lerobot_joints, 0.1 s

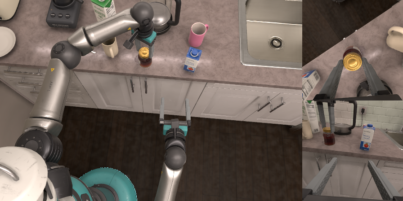R joints 39 1 -48 91 -134 45 -14, 462 235 60, 39 86 -33, 91 -41 1, 80. L joints 90 67 -79 67 -95 100 -143, 426 464 84, 0 0 -100, -59 80 0, 47. Torso joints 130. Camera 271 -21 936, 12 31 -94, 94 -35 0
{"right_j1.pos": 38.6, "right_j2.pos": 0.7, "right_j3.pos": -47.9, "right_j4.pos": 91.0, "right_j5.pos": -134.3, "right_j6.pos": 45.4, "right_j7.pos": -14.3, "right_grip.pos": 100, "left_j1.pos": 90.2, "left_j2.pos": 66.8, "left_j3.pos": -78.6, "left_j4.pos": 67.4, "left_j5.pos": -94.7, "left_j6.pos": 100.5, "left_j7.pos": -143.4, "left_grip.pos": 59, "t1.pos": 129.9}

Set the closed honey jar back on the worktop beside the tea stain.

{"right_j1.pos": 38.6, "right_j2.pos": 0.7, "right_j3.pos": -47.9, "right_j4.pos": 91.1, "right_j5.pos": -134.3, "right_j6.pos": 45.4, "right_j7.pos": -14.3, "right_grip.pos": 100, "left_j1.pos": 90.3, "left_j2.pos": 66.8, "left_j3.pos": -78.5, "left_j4.pos": 67.4, "left_j5.pos": -94.7, "left_j6.pos": 100.6, "left_j7.pos": -143.4, "left_grip.pos": 47, "t1.pos": 129.9}
